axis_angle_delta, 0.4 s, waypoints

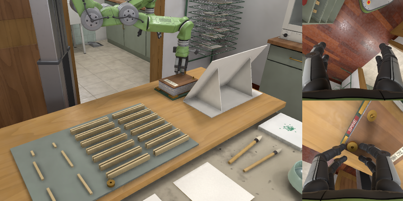R 599 -87 84, 0 0 -100, -37 -93 0, 32, tips 18 -24 146, 18 24 147, -18 23 146, -18 -23 146. L 438 354 168, 0 -1 -100, -94 33 0, 126, tips 19 74 147, 18 -74 147, -18 -74 147, -18 74 147. Base. Camera 352 -1447 651, 5 87 -49, 100 -5 2

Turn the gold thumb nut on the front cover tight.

right position: 0.0 -1.3 0.3; rotation: 0.00 0.00 1.00 43.5; gripper: 3.2; thumb: 0.0 0.0 0.0; index: 0.0 -0.1 0.0; middle: 0.0 0.1 0.0; ring: 0.0 -0.1 0.0
left position: 0.0 0.0 0.0; rotation: -0.68 0.74 -0.01 0.1; thumb: 0.0 -0.1 0.0; index: 0.0 0.0 0.0; middle: 0.0 0.1 0.0; ring: 0.0 0.0 0.0
base: 0.0 0.0 0.0
